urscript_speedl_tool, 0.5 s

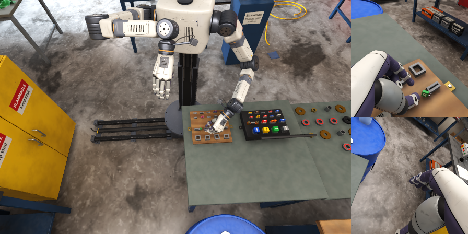R -53 638 525, 0 100 0, -21 0 -98, 96, tips 15 -12 123, 21 106 124, 4 106 125, -13 107 122, -28 104 102. L 153 1083 548, -63 77 15, 24 1 97, 5, tips 15 -32 124, 16 -62 125, 6 -43 74, -10 -41 66, -21 -39 60. Base. Camera 2019, -3 86 50, 100 4 0

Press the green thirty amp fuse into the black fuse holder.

speedl(in_tool([0.000, 0.000, 0.000, 0.00, 0.00, 0.00]), a=5) # right
rq_move(0) # right
set_thumb([0.000, 0.000, 0.000]) # right
set_index([0.000, 0.000, 0.000]) # right
set_middle([0.000, 0.000, 0.000]) # right
set_ring([0.000, 0.000, 0.000]) # right
set_little([0.000, 0.000, 0.000]) # right
speedl(in_tool([0.014, 0.003, 0.056, -0.01, 0.00, 0.02]), a=5) # left
rq_move(238) # left
set_thumb([0.000, 0.003, 0.000]) # left
set_index([0.000, 0.000, 0.000]) # left
set_middle([0.000, 0.000, 0.000]) # left
set_ring([0.000, 0.000, 0.000]) # left
set_little([0.000, 0.000, 0.000]) # left
set_base([0.000, 0.000, 0.000])
